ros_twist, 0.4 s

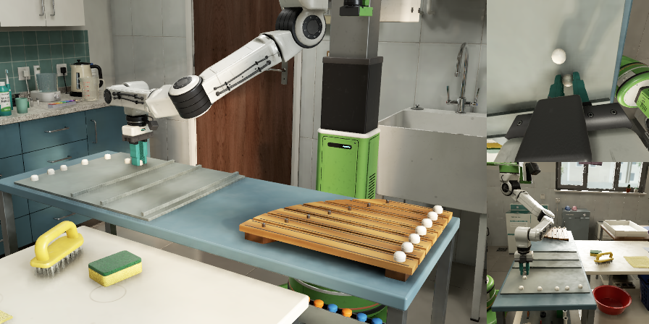R 483 -502 22, 0 0 -100, -100 0 0, 21. Base. Camera 1677 675 470, -81 -52 -27, -54 84 0

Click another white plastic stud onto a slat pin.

twist: {linear: {x: 0.000, y: 0.000, z: 0.017}, angular: {x: 0.00, y: 0.00, z: 0.00}}
gripper: {position: 0.000}
cmd_vel: {linear: {x: 0.000, y: 0.000}, angular: {z: 0.000}}
